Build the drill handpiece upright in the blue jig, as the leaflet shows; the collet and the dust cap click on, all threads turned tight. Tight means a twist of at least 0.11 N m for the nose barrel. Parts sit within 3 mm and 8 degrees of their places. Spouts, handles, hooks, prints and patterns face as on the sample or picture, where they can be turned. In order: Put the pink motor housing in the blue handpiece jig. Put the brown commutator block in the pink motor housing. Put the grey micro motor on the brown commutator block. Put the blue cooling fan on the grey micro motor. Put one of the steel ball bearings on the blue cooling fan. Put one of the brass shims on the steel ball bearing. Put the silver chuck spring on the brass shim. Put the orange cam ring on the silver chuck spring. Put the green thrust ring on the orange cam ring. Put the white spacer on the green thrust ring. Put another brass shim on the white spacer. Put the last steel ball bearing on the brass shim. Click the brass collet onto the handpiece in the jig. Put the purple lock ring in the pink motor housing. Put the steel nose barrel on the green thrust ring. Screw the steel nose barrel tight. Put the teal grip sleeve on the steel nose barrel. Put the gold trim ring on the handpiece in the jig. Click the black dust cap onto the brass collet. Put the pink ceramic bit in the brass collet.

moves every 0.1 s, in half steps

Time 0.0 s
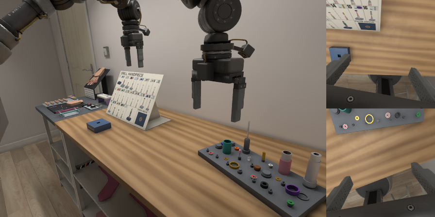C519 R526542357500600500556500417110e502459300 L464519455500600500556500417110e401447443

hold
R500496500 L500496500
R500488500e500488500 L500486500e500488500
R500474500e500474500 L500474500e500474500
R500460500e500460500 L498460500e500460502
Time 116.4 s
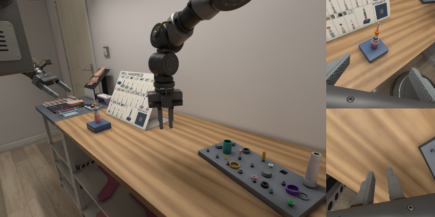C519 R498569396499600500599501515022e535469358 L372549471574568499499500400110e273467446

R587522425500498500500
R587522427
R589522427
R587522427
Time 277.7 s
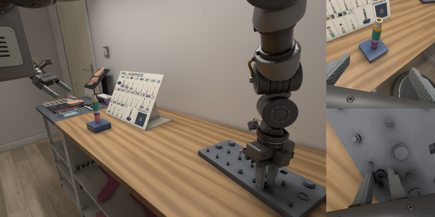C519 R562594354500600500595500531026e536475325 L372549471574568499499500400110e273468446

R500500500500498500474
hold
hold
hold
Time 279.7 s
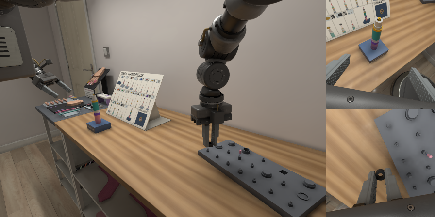C519 R528575380500600500596500527017e537472331 L372549471574568499499500400110e273468446

R407478572500504500500
R407480572
R405478572500504502500
R405478570
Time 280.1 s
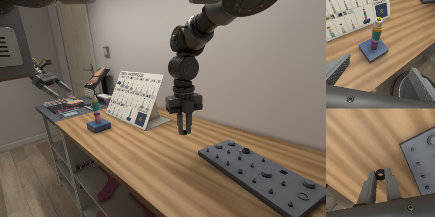C519 R509571395501600500597499525017e536474349 L372549471574568499499500400110e273468446

R407478571500504500500e474498615
R407478571500504500500
R405478572500504500500
R405478570e452482616
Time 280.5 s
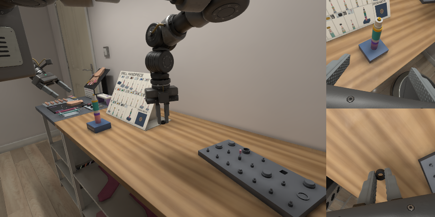C519 R491567409501600500597499522017e531474371 L372549471574568499499500400110e273468446

R407478572500504502500e444476614
R409478573e436476610
R407478571500504500500e428472605 Le498502500
R407478571500504500500e422468599
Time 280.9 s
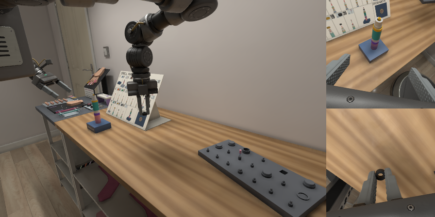C519 R473563423500600499598500520017e518469393 L372550471574568499499500400110e273468446

R405476570
R405478570
R407478571500504500500
R409478571e409482569
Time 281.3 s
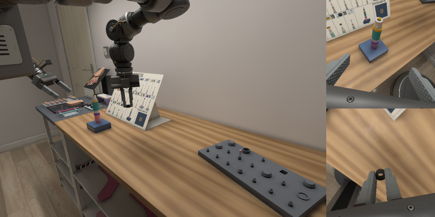C519 R457559436500600499598500519017e502465410 L372549471574568499499500400110e273468446

R407478571500504500500e401466564
R407478571e396466558
R407478571502504500500
R407476572502504500500
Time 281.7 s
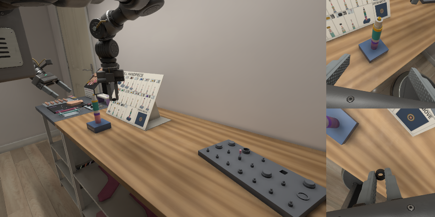C519 R436554452501600499599500516017e482460422 L372549471574568499499500400110e273468446

R409478571500504500500
R407478571500504500500
R409478569
R411480567502504500500e383492520
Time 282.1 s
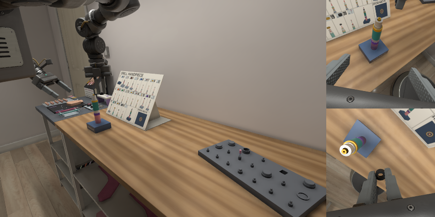C519 R418550466501600499599500513017e460459429 L372549471574568499499500400110e273468446

R428482555
R446486542
R469492525
R483496513
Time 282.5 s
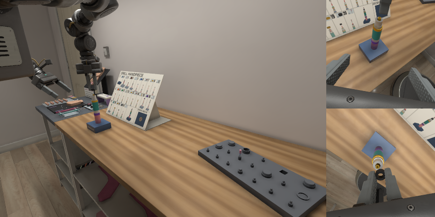C519 R406547475501600499599499512017e443459431 L372550471574568499499500400110e273468446

R494498506
hold
R500500502
hold
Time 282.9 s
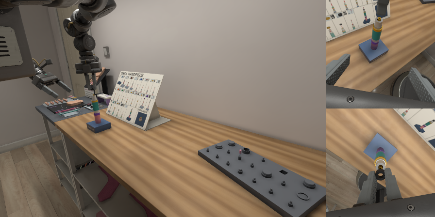C519 R406546476500600499599500512017e442459431 L372549471574568499499500400110e273468446

R500500500
hold
hold
R500508498
R500518498
